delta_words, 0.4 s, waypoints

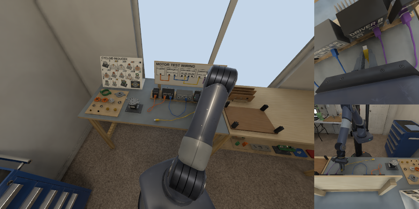R 353 693 651, 12 90 43, 96 1 -28, 14. Base. Camera 762, 0 74 67, 100 0 0

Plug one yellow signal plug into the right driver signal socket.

R right 7 down 13 away 27 ccw 8 close 14 B500500500
